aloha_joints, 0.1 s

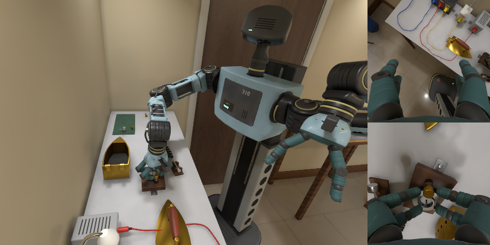R joints 70 13 -80 83 66 -98 63, 471 -26 39, 1 -12 -99, 100 8 0, 23, tips 19 -20 109, 19 20 109, -19 19 109, -19 -19 109. L joints 70 120 -32 139 -68 86 -46, 316 376 317, 42 8 -90, 27 -96 4, 112, tips 19 66 131, 19 -66 131, -19 -66 131, -19 66 131. Torso joints 661. Base. Camera 720 496 583, -51 -73 -46, -84 53 10
[1.220, 2.103, -0.564, 2.434, -1.192, 1.509, -0.804, 1.00, 0.019, 0.066, 0.131, 0.019, -0.066, 0.131, -0.019, -0.066, 0.131, -0.019, 0.066, 0.131, 1.213, 0.230, -1.403, 1.448, 1.160, -1.716, 1.101, 0.21, 0.019, -0.020, 0.109, 0.019, 0.020, 0.109, -0.019, 0.019, 0.109, -0.019, -0.019, 0.109, 0.661, 0.000, 0.000, 0.000]

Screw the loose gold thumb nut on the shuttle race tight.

[1.219, 2.102, -0.563, 2.435, -1.192, 1.509, -0.804, 1.00, 0.019, 0.066, 0.131, 0.019, -0.066, 0.131, -0.019, -0.066, 0.131, -0.019, 0.066, 0.131, 1.262, 0.256, -1.471, 1.486, 1.153, -1.616, 0.483, 0.21, 0.019, -0.020, 0.109, 0.019, 0.020, 0.109, -0.019, 0.019, 0.109, -0.019, -0.018, 0.108, 0.661, 0.000, 0.000, 0.000]
